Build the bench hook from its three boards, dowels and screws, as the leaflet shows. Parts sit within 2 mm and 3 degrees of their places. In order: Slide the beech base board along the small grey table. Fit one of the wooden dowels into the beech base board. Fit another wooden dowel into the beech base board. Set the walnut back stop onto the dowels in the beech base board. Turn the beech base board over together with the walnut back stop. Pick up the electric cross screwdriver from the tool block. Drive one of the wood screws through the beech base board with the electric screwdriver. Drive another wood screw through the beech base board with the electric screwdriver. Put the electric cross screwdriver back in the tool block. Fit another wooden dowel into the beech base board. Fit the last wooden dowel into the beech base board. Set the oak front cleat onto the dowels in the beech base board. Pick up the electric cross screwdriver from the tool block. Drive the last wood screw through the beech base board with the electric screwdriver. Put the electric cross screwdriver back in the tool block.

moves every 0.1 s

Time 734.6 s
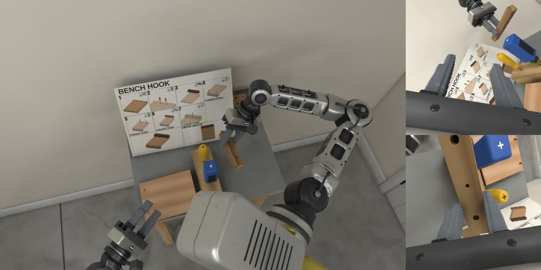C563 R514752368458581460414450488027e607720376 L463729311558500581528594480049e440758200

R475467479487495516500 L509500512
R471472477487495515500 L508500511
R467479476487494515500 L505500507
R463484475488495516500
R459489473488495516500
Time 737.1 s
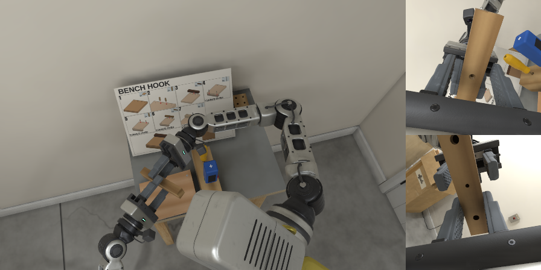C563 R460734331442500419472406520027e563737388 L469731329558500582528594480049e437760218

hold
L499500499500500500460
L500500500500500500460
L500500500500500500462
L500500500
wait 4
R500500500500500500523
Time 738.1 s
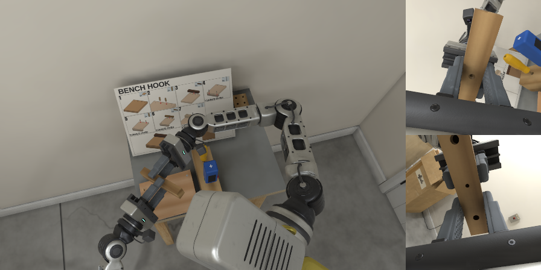C563 R460734331442500419472406520027e563737388 L469731329558500582528594480027e437760218

hold
hold
hold
hold
hold
R507500509 L498500498
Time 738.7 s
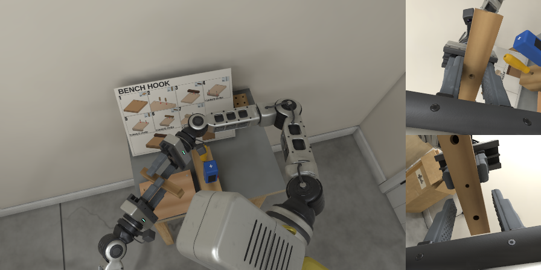C563 R460734331442500418472406520050e563737388 L469731329558500582528594480027e437760218

R519500525e522507498 L495501494
R526501531503501497500e529506497 L491508493498503505500
R525505525508502492500e527494499 L489520496495508514500
R521506514513503487503e522482501 L485528498492512520500
R518507505517504483500e517476502 L483533499490513522500
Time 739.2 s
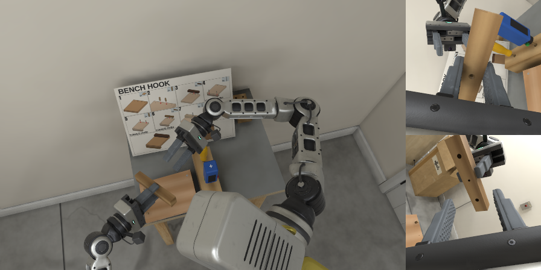C563 R472736343440520422459409508053e576735387 L462740326566521572504595469027e435757219

R518508501518505481500 L483534499490513523500
R518508502518505480500 L483534499490514523500
R519508503519505480504 L482534499490514523500e491479521
R519508503519505480500 L480534499491513523500
R520507503518505480500 L480533498491513523500
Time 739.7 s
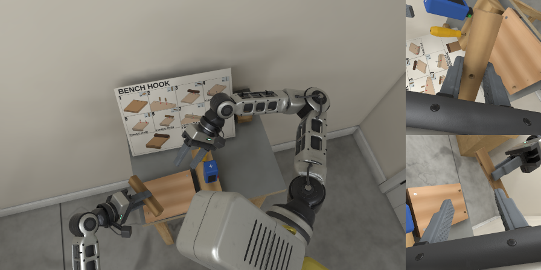C563 R483740344450566443428432484057e579723388 L452760325564561548455579459027e430747230

R520507503518504480500 L480533498490513523500
R520506503519504481503 L479532498490513523500
R521506503519505481500 L478532499491514523500
R521505504518505480500 L478532499491514524500
R522504504518505480500 L477531499491513524500
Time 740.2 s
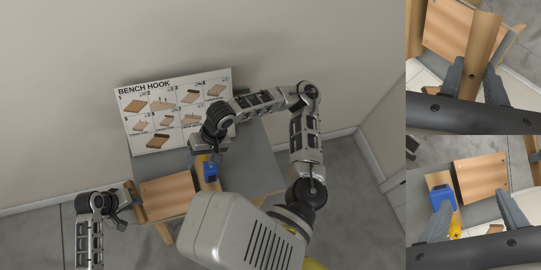C563 R494744347477594476408471474060e570715389 L440778325539590519417543464027e430740242

R522503504519505481504 L477531498491513523500
R522503503519505481500 L478532498491513523500
R517502503514503485500 L483535499493510518500
R508501502507501492500 L491542500496505508500e506509508
L498536500499501502500
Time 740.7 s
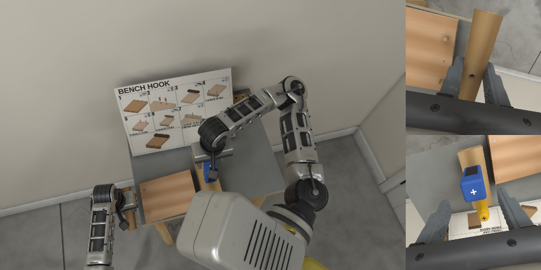C563 R502745348500600501403500476064e559709389 L432798324513599503404513476027e432740250

L500517501
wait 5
L500499500
hold
hold
hold
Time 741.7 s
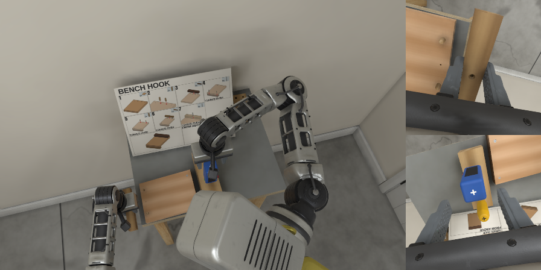C563 R502745348500600500403500476064e558709389 L432800324513599503404513476027e433741251

L509500507
L518500514
L522500518
L520501517
L515503512
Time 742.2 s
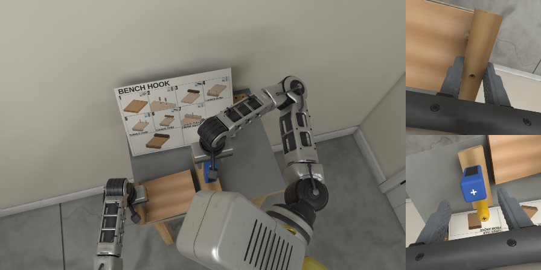C563 R502745348500600500403500476064e558709389 L440800331513599503404513476027e436742257

L510505508
L506508504
L503510501
L502511500
L501511500
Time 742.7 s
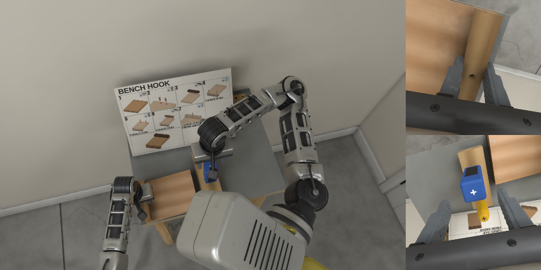C563 R502745348500600500403500476064e558709389 L443804333513599503404513476027e438744259

L501509500
hold
R499500501
hold
L501507500500500500513
L500503500
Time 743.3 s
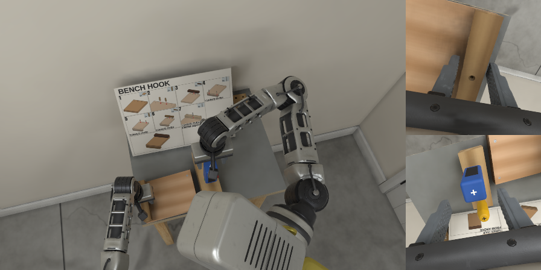C563 R502745348500600500403500476064e558709389 L443806333513599503404513476040e439745260

L499497500
L499493500
L500496500
L499492500
L498486501
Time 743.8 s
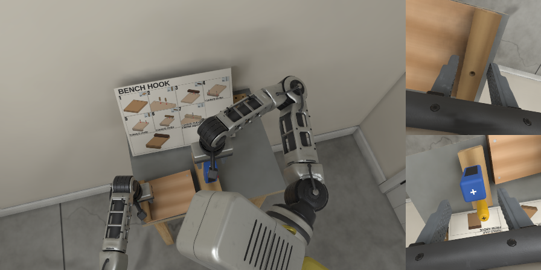C563 R502744348500600500403500476064e558709389 L443802333512599503404513476040e438744259

L497485504
L497488506
L498493505
hold
hold
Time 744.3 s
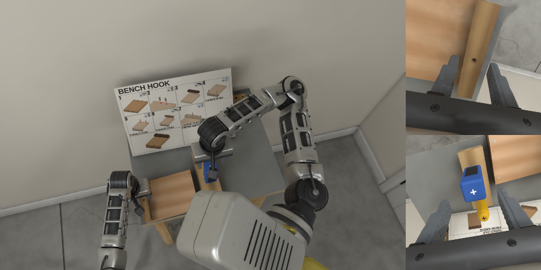C563 R502744348500600500403500476064e558709389 L442797335513599503404513476040e438741261

L500501499500500500460
hold
hold
L500500500
L500501500
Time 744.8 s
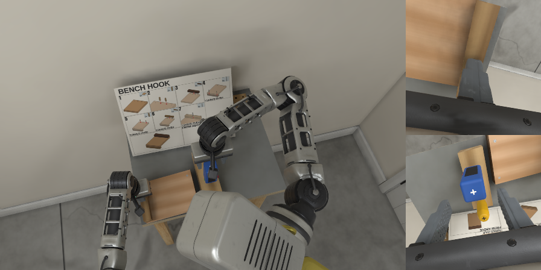C563 R502744348500600500403500476064e558709389 L442798335513599503404513476000e438741261

L501507500
L502513501e501502501
Re502497500 L502516501
L501516501
L502523501
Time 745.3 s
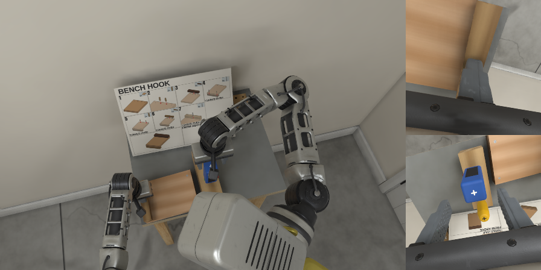C563 R503744347500600501403500476064e559708389 L442801335512599504404513476000e439742262

L503527501
L503526501
hold
hold
R496521509499501500500 L500502500
R494541513 L499483499501501500500
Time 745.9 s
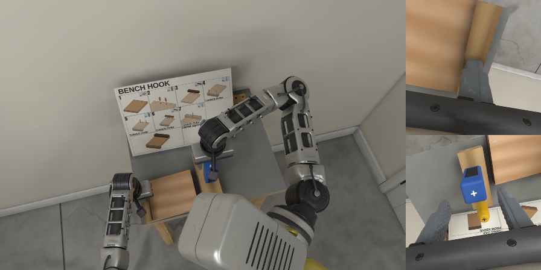C563 R502748349500600500403500477064e560710389 L443802335513599503404513476000e439742262

R497546509 L504475498508505501500
R501542501 L511480495515509502500
R500542499 L516492493519511501500
R499540500 L519498494521513501500
R500524500 L520499495521513502500
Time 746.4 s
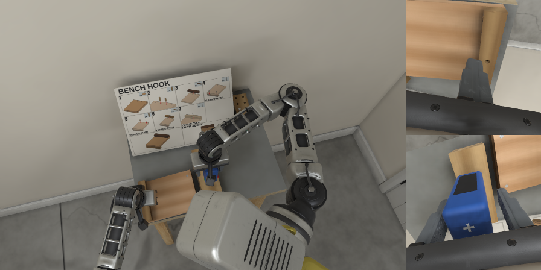C563 R501772351500600500403500477064e562721390 L449794333513595527401514496000e432744246

R501507500500501500460 L521498494521513502500
R500501500500501500460 L521499494521513502500
R500500500500500500460 L521501495521513502500
R500500500500500500490 L520507498519512501500
R500501500500500500490 L519514501516511501500
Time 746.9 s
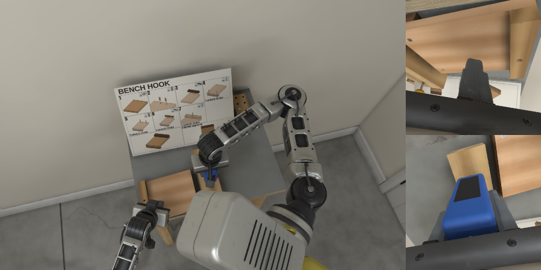C563 R501774351500600500403500478042e562721390 L460795330519579558403506524000e433753228

R500501500500500500490 L516519503513509501500
L513521504510506501500e507513492
L507518503506503500500e504508497
L503512501502501500500
L501506500
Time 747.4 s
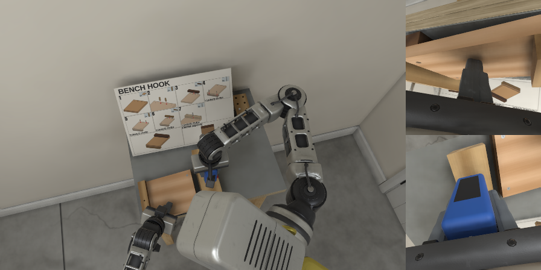C563 R501774351500600500403500478042e562722390 L466803332525569568406500534000e436759224

hold
hold
R500487500e500492501
R500473500e500486500
R499466500e499484500
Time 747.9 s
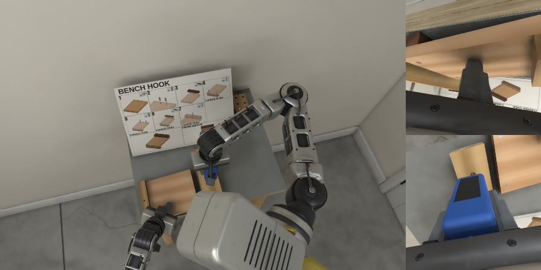C563 R501766351500600500403500478042e562719390 L466803332525569568406499534000e436759224

R499465500
R500462500
R502460503500499500500
R511468512500494500500
R521479521500489500500
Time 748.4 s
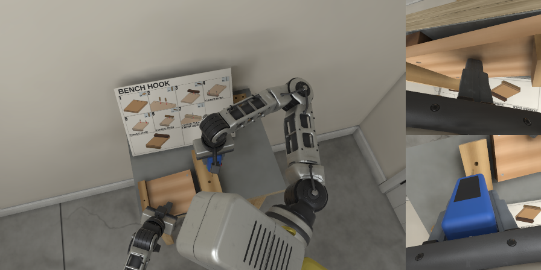C563 R505748354500600500404500471042e564711389 L466803332525568569406499534000e436759224

R530489530500486500500
R534496535500483500500
R533500538500482500500
R530501540500483499500
R526501543500484499500
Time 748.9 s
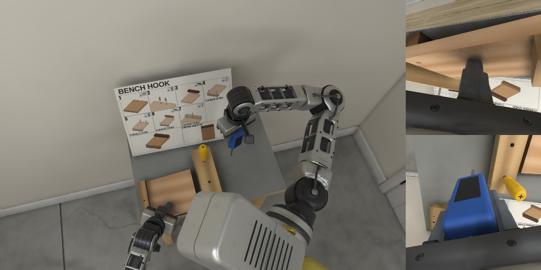C563 R522747374500600499418500443042e587716386 L466803332525569568406499534000e436759224

R523502545501485500500
R521504546501485500500
R520504547500485500500
R520504547500485499500
R520504547501485499500
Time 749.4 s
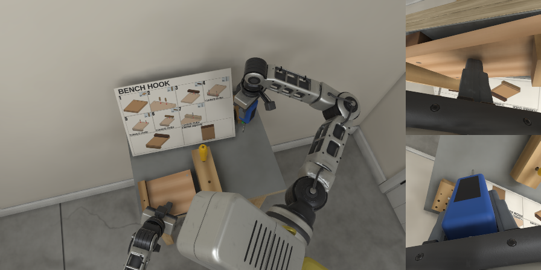C563 R534749399500600499437499422042e598718381 L466803332525569568406499534000e436759224

R518504547501485500500
R515505547501485500500
R506508546501487500500e488498505
R495510544500489500500e480497509
R483513543501490500500e469497513
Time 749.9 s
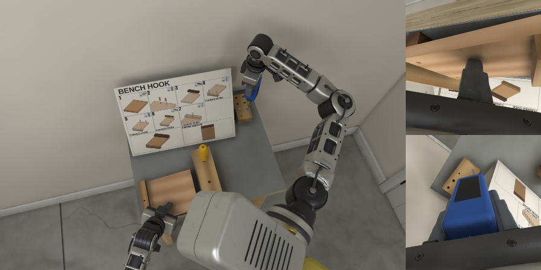C563 R538753424500600499458499409042e595718383 L466803332525569568406499534000e436759224

R477515539501492499500
R483509524501495499500
R493503508
hold
hold
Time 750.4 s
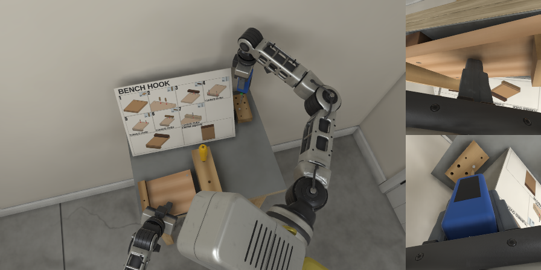C563 R532756432500600500464500407042e585717386 L466803332525569568406499534000e436759224

hold
hold
R498500501
hold
hold
hold
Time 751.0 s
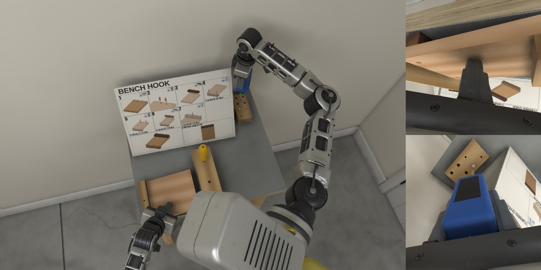C563 R532757433500600500464500407042e585717387 L466803332525569568406499534000e436759224

R500507500
R500515499
R500517499
R500514499
R500510499
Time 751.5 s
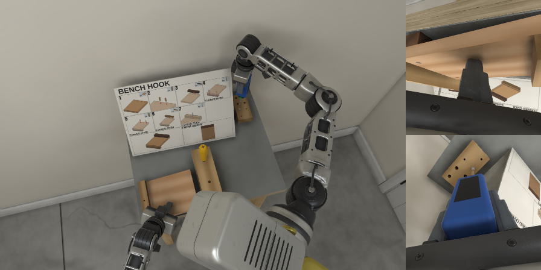C563 R532764432500600500464500407042e586719386 L466803332525569568406499534000e436759224

R500508500
R500507500
R500508500
hold
R500508501
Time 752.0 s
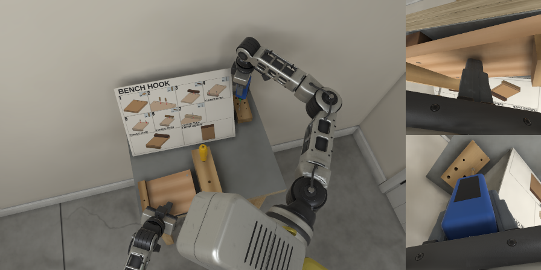C563 R532766432500600500464500407042e587720386 L466803332525568569406499534000e436759224

hold
hold
hold
hold
hold
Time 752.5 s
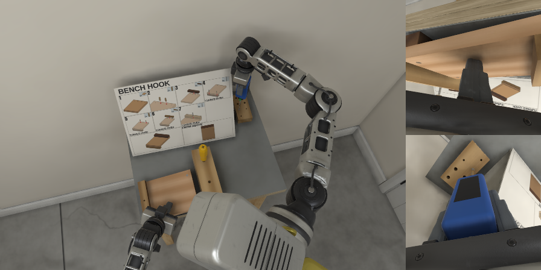C563 R532766432500600500464500407042e586720386 L466803332524568569406499534000e436759224

hold
hold
hold
hold
hold
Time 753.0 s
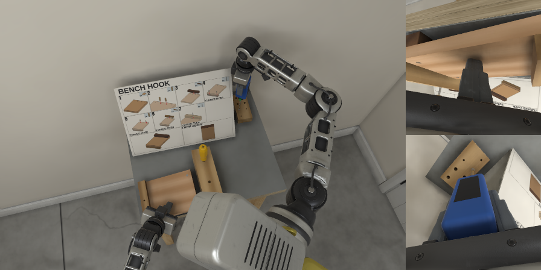C563 R532766432500600500464500407042e586720386 L466803332524568569406499534000e436759224

hold
hold
hold
hold
hold
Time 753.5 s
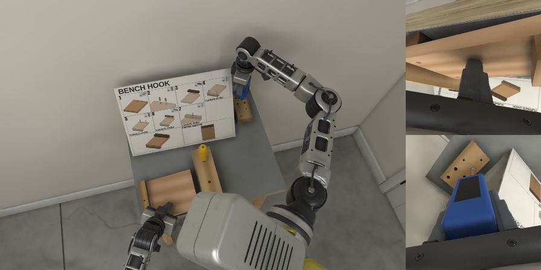C563 R532766432500600500464500407042e586720386 L466803332524568569406499534000e436759224

hold
hold
hold
hold
hold
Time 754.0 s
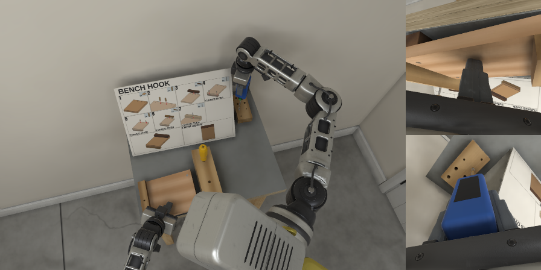C563 R532766432500600500464500407042e587720386 L466803332524568569406499534000e436759224

hold
hold
hold
hold
hold
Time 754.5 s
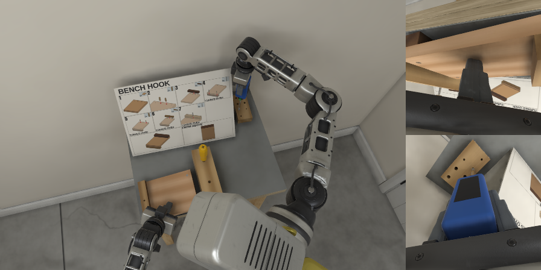C563 R532766432500600500464500407042e587720386 L466803332524568569406499534000e436759224

hold
hold
hold
hold
hold
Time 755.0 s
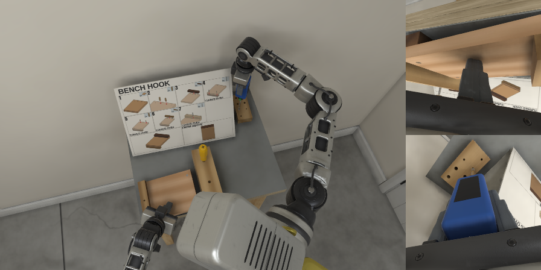C563 R532766432500600500464500407042e587720386 L466803332524568569406499534000e436759224

hold
hold
hold
hold
hold
